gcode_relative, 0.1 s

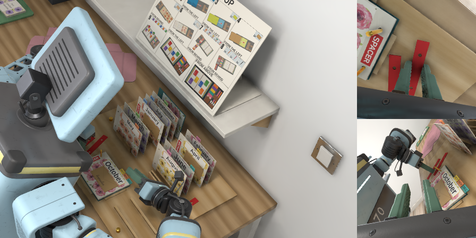R 369 -136 146, -12 99 -12, 71 1 -71, 24. L 318 138 21, 1 0 -100, -34 94 -1, 19. Base. Camera -156 -919 1380, 45 53 -72, 82 -56 10

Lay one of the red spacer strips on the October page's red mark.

T2 G91 G1 X0.0 Y-2.4 Z11.5 A0.1 B0.1 C-1.5 S0.3
